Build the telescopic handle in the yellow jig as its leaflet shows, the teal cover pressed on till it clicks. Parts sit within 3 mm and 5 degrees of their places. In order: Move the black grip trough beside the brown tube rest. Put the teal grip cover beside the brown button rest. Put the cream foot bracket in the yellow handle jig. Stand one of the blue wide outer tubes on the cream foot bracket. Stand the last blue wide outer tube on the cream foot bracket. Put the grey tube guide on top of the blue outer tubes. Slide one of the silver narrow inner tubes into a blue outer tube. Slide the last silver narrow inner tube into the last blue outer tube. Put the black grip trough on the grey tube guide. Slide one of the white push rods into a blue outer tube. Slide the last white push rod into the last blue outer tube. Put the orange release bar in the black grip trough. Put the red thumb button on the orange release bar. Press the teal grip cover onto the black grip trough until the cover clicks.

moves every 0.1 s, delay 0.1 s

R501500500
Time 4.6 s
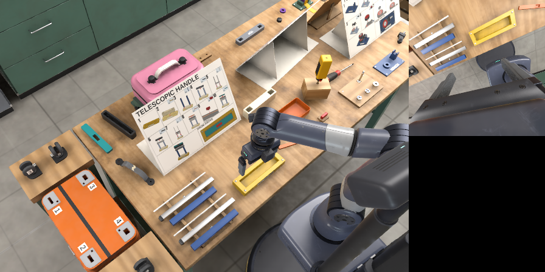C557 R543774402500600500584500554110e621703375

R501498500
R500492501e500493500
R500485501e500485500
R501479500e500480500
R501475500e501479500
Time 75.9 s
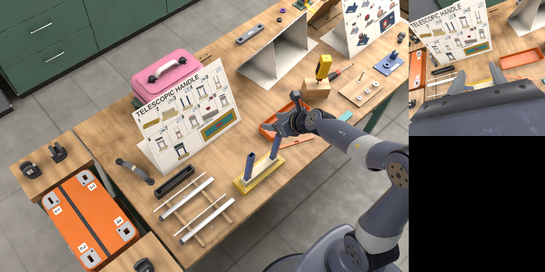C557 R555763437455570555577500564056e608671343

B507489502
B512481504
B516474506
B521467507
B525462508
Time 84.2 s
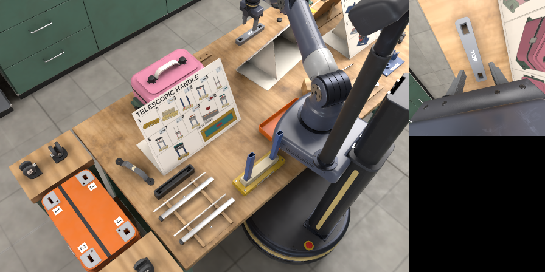C557 R555823623500600499568500427056e581730551

R503505502
R504511504
R505515506
R506518506501500499500
R505519505
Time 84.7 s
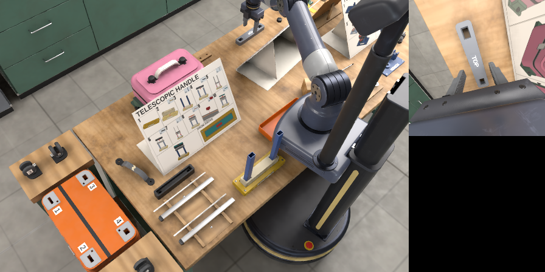C557 R557831626501600500568499427056e581736554

R503517502
R502515501
R501513500
R501511499
R500508499
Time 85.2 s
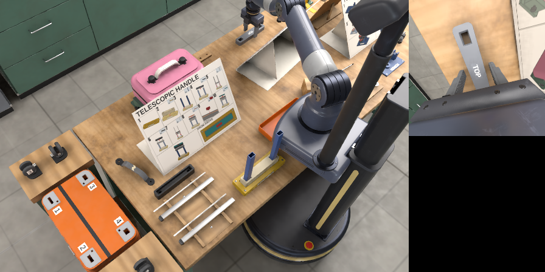C557 R557838627501600500568500427056e581742555

R500505499
hold
hold
hold
R501499499500500500460
R501499499500500500460
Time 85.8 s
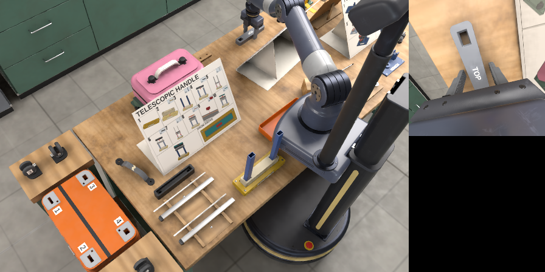C557 R557840627501600500568500427051e581743555

R501499499500500500460
R500499499500500501460
R500499499500500501464
R500499499500500500500
R500497499
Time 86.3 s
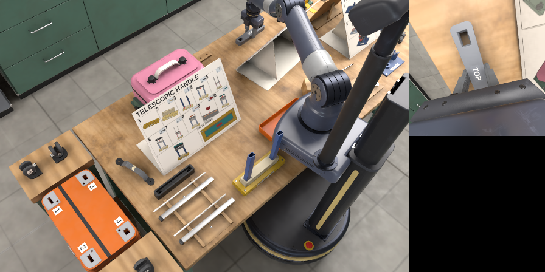C557 R557840627501600500568500427035e581743555

R500494500
R500487498
R500478494
R498469488
R497462482
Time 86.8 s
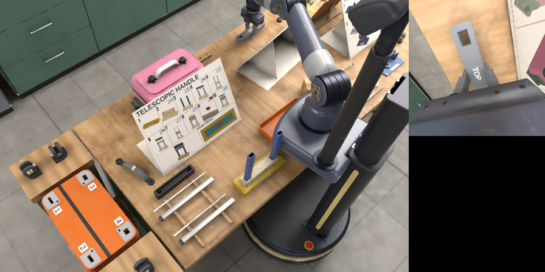C557 R557831624500600500568500427035e581734553

R496456475
R495454468
R494453464
R494452464
R494452464
